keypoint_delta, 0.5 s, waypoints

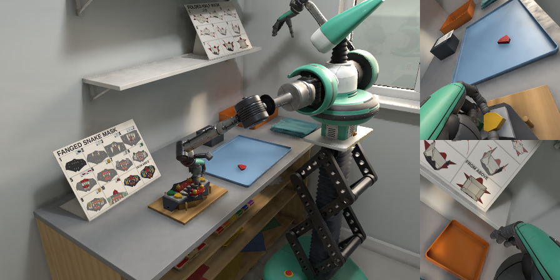R 405 258 2050, 0 100 0, -78 0 62, 96, tips 15 -12 123, 21 106 124, 4 106 125, -13 107 122, -28 104 102. L -59 773 1329, 7 100 -1, -31 2 -95, 16, tips 18 -25 106, 18 -67 108, 6 -45 63, -10 -43 56, -22 -42 51. Base. Camera 827, -1 40 92, 100 2 0

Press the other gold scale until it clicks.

R500500501501499499501500499 L500481500499500495502500504t500501500i499497500m500501507r500502506l500502505 B500500500
